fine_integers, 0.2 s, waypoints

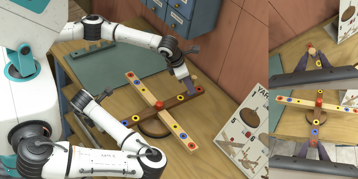R 344 -18 893, 45 10 -89, 21 -98 0, 36. L 704 58 943, 49 -8 -87, -18 -98 -1, 44. Base. Camera 49 -795 2002, 29 62 -73, 93 -36 7
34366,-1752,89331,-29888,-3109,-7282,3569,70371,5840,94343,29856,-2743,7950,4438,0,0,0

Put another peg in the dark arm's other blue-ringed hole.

34405,-1750,89298,-29905,-3078,-7232,0,70195,5936,95243,29851,-2745,7952,4438,19,-8,-2
